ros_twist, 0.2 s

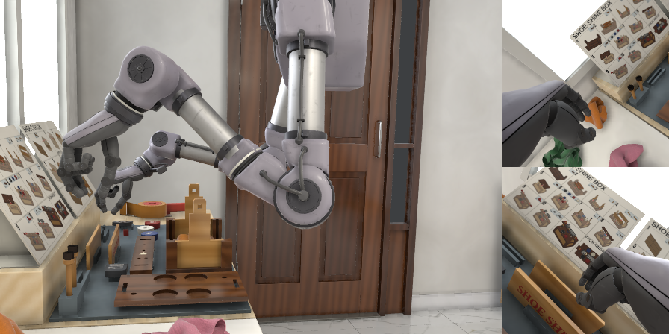R 553 -232 146, 25 16 -95, 84 45 30, 12, tips 15 33 124, 22 60 125, 5 60 125, -11 40 66, -27 38 59. L 380 301 294, 0 0 -100, -100 0 0, 21, tips 15 -29 124, 22 -65 125, 5 -65 125, -11 -40 66, -27 -38 59. Base. Camera 36 1125 438, 9 -99 -12, -100 -9 2

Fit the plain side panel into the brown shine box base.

right_twist: {linear: {x: 0.118, y: 0.083, z: -0.080}, angular: {x: 0.05, y: -0.14, z: -0.75}}
right_gripper: {position: 0.012}
right_thumb: {thumb_x: 0.000, thumb_y: 0.000, thumb_z: 0.000}
right_index: {index_x: 0.000, index_y: 0.000, index_z: 0.000}
right_middle: {middle_x: 0.000, middle_y: 0.000, middle_z: 0.000}
right_ring: {ring_x: 0.000, ring_y: 0.000, ring_z: 0.000}
right_little: {little_x: 0.000, little_y: 0.000, little_z: 0.000}
left_twist: {linear: {x: 0.000, y: 0.000, z: 0.000}, angular: {x: 0.00, y: 0.00, z: 0.00}}
left_gripper: {position: 0.021}
left_thumb: {thumb_x: 0.000, thumb_y: 0.000, thumb_z: 0.000}
left_index: {index_x: 0.000, index_y: 0.000, index_z: 0.000}
left_middle: {middle_x: 0.000, middle_y: 0.000, middle_z: 0.000}
left_ring: {ring_x: 0.000, ring_y: 0.000, ring_z: 0.000}
left_little: {little_x: 0.000, little_y: 0.000, little_z: 0.000}
cmd_vel: {linear: {x: 0.000, y: 0.000}, angular: {z: 0.00}}
